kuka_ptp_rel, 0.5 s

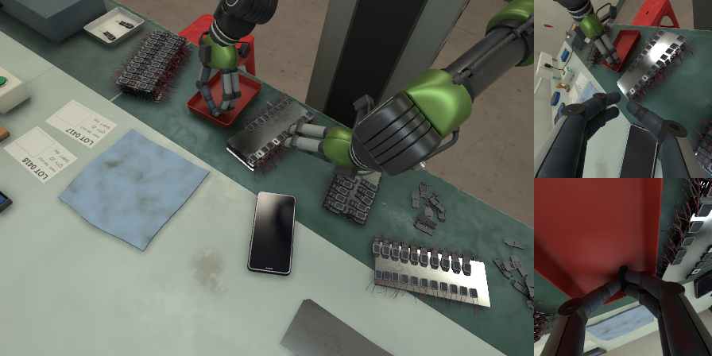R joints -31 -37 88 -38 -58 -23, 207 -213 26, 39 23 -89, 4 97 26, 5, tips 0 -12 144, 12 11 146, -12 9 146. L joints -18 -17 89 20 -91 -59, 254 8 121, -11 -79 -60, -47 57 -67, 7, tips 0 13 146, 12 -11 146, -12 -12 146. Torso joints 818. Camera 637 151 621, -49 -25 -84, -56 82 9

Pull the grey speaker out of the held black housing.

R: PTP_REL {A1 0.87, A2 -0.04, A3 0.08, A4 -0.20, A5 0.39, A6 -0.65}
R: GRIP(20.7)
R: SET_thumb({thumb_x 0.0, thumb_y -6.7, thumb_z 1.2})
R: SET_index({index_x 0.0, index_y 5.8, index_z 0.0})
R: SET_middle({middle_x 0.0, middle_y 7.8, middle_z 1.1})
L: GRIP(7.4)
